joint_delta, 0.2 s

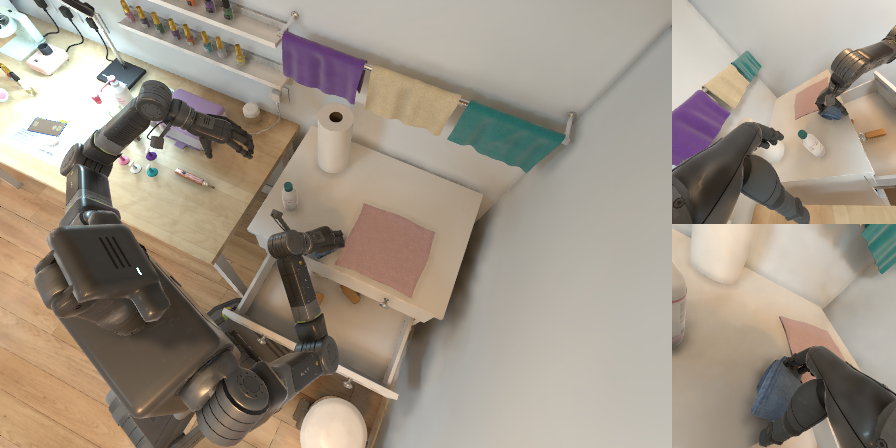R joints 32 9 -54 108 -9 -103 66, 443 -28 339, 7 -1 -100, 95 -29 7, 96, tips 15 -9 124, 21 100 126, 4 104 125, -13 103 121, -28 102 103. L joints 27 63 2 122 93 -81 -12, 391 280 566, 11 -14 -98, -63 75 -18, 96, tips 15 12 123, 21 -106 124, 4 -106 125, -13 -107 122, -28 -104 102. Torso joints 291. Base. Camera 148 -302 1397, 33 25 -91, 69 -73 5

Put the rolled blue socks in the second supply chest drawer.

R498501499498499505502499t501500501i500502499m500500500r500500500l500500500 B500500500
